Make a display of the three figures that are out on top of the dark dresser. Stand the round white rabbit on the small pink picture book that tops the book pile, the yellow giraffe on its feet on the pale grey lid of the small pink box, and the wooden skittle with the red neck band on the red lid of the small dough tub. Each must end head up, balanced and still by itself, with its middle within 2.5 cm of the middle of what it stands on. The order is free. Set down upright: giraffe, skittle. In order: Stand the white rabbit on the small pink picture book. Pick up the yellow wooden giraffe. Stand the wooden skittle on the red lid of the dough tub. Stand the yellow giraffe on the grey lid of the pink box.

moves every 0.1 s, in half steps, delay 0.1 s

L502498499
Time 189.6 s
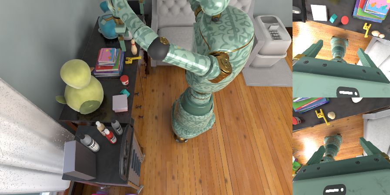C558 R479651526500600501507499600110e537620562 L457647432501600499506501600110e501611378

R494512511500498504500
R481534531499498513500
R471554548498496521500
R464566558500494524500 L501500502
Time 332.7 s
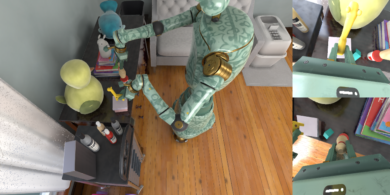C558 R439696437480597490455500589029e502664488 L441711387432573505507499600021e526695335

R501500502
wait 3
R503498501 L503498501
hold
hold
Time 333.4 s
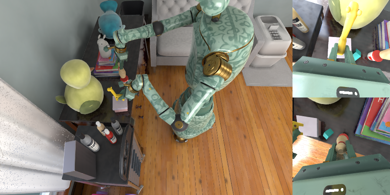C558 R439696437480597490455500589029e502665488 L441711387432573505507499600021e526694335

hold
R502502499 L500500500
R503506501 L501504502
R502508504 L501508502
R502510504 L501510502
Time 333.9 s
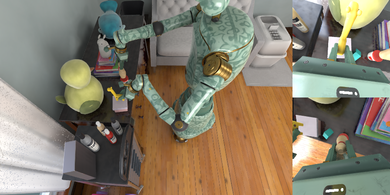C558 R439697437480597490455499589029e502666488 L441711388432573505507500600021e526695335

R503510501 L501510502
R503510501 L501508502
R502510504 L501508502
R502510504 L501508502
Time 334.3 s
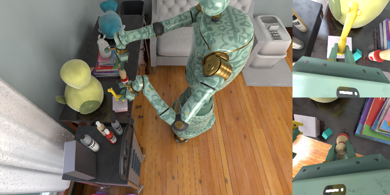C558 R439699437480597490455500589029e502667489 L441714388432573505507500600021e526696335

R502508504 L501508502
R502508504 L501508502
R503508501 L501508502
R503506501 L501506502
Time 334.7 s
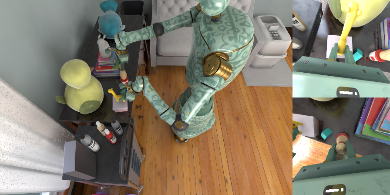C558 R439702438480597490455499589029e503669490 L441716388432573505507499600021e527696335

R503504501
R500504500 L500500500
R500506500
R502498499
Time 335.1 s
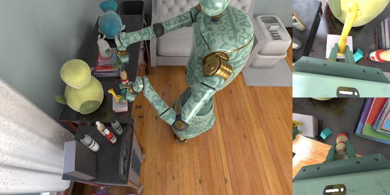C558 R440703438480597490455499589029e503669490 L441717388432573505507500600021e527697335

hold
L503498501
R501498502
hold
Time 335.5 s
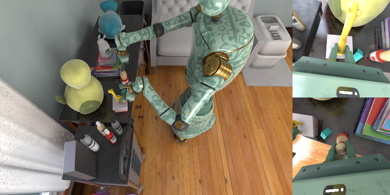C558 R440703438480597490455499589029e503670490 L441717388432573505507499600021e527697335

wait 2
R502500499
hold
R502502499
R500504500
R500498500
hold
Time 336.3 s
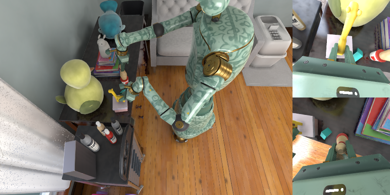C558 R440703438480597490455499589029e503669490 L441717388432573505507499600021e527697335

hold
hold
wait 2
R503500501500500500536
hold
